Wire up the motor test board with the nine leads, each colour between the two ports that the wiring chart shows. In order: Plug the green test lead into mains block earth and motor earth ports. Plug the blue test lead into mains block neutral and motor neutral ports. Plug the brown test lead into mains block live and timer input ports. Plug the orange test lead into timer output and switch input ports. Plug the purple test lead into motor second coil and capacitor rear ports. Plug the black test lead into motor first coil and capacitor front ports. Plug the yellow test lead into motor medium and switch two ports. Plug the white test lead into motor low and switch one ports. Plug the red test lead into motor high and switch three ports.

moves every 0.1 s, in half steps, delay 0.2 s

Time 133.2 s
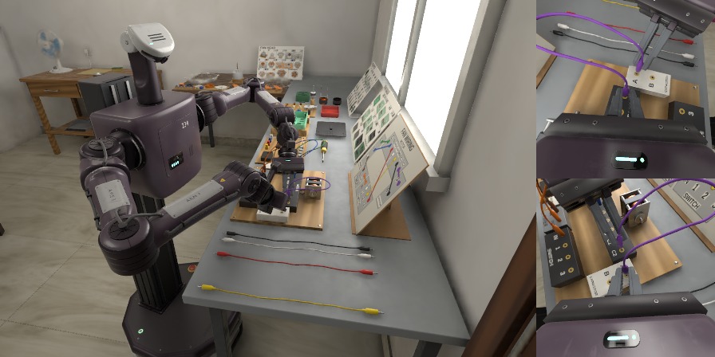C530 R510649458536571561586500450010e433602362 L516649473499570429400500501010e483587589

R497510499 L498510501
L498508501
R498506501501500502500
hold
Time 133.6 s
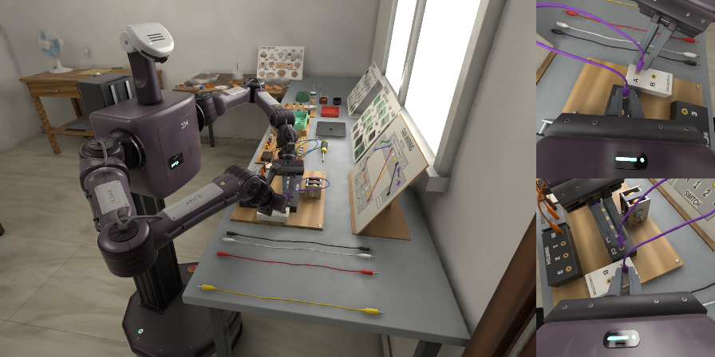C530 R509650458536570561586499450010e432603362 L516650473500570429400500501010e483588589

hold
hold
hold
R498506501 L498506501
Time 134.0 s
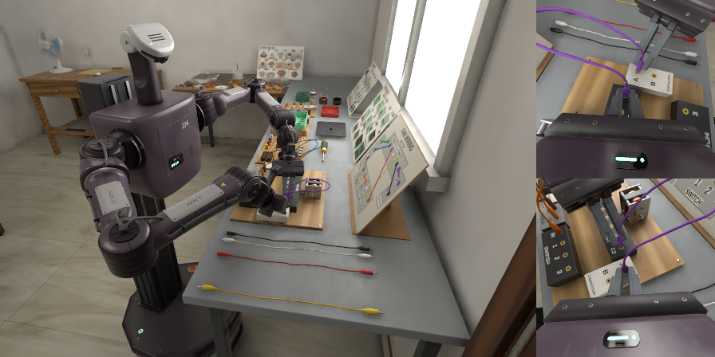C530 R509651458535571561586500450010e433603362 L516651473499570429400500501010e483588589

R498512501 L498512501
R498518501 L498516501
R498522501 L498522501
R498524501 L498524501
R498526501 L498522501
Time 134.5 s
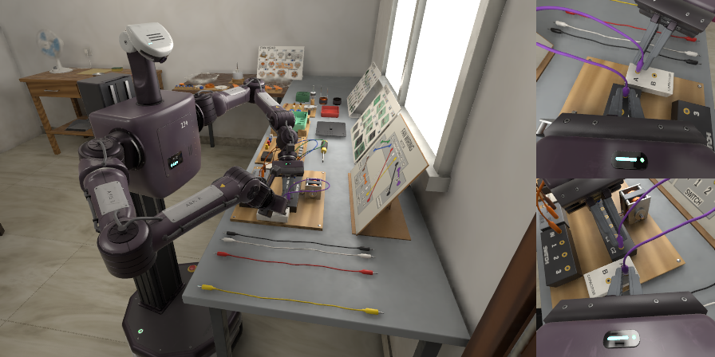C530 R509651458536570562586500450010e432604362 L516651473500570428400501501010e483588589

L498520501
L498520501505498502500
hold
hold
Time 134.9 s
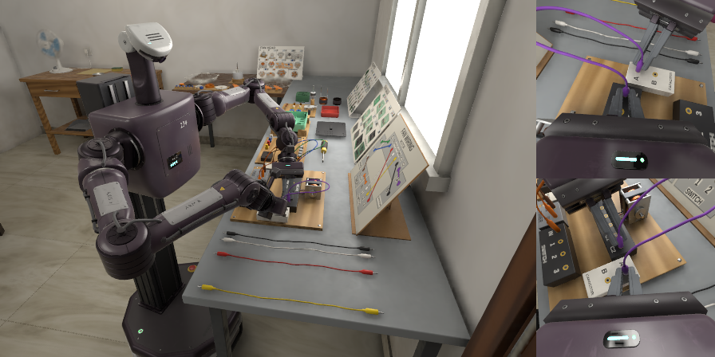C530 R510652458537569562586500450010e432605362 L516652473500569428400501500010e483588589

R498508501 L498508501
R498498501e506486499 L498496501
R498496501e507486501 L498494501e504486494
Le505486496
hold
